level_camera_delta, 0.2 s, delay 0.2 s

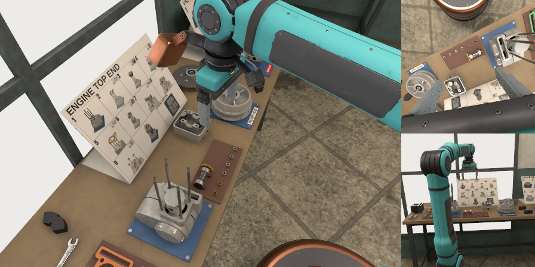R 45 431 440, 1 100 0, -59 1 -81, 99. Base. Camera 754, 1 77 64, 100 -1 0

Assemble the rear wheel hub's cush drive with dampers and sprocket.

R396538495499436502490 B500500500
